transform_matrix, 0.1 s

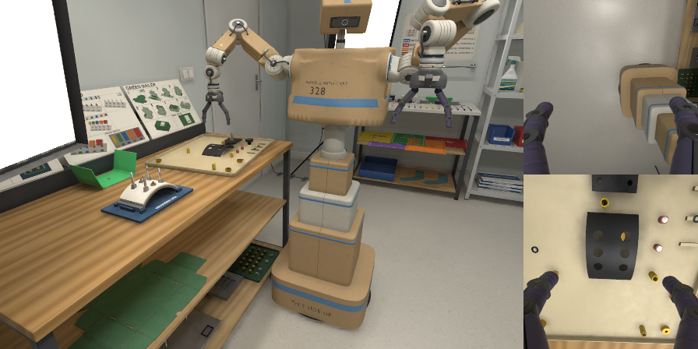R 137 -568 163, 0 0 -100, -10 100 0, 118, tips 0 -68 146, 0 67 147. L 387 332 286, 0 0 -100, 0 -100 0, 126, tips 0 75 146, 0 -74 147. Base. Camera 1388 291 485, -83 -41 -38, -43 90 -2
right matrix: -0.995 -0.099 0.005 0.137 -0.099 0.995 0.000 -0.568 -0.005 0.000 -1.000 0.163; gripper: 0.118; thumb: 0.000 -0.068 0.146; index: 0.000 0.067 0.147
left matrix: 1.000 0.001 -0.001 0.387 0.001 -1.000 0.000 0.332 -0.001 0.000 -1.000 0.286; gripper: 0.126; thumb: 0.000 0.075 0.146; index: 0.000 -0.074 0.147
base: 0.000 0.000 0.000

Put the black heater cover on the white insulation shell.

right matrix: -0.995 -0.099 0.004 0.138 -0.099 0.995 0.001 -0.568 -0.004 0.000 -1.000 0.153
left matrix: 1.000 0.001 -0.002 0.388 0.001 -1.000 0.000 0.332 -0.002 0.000 -1.000 0.286
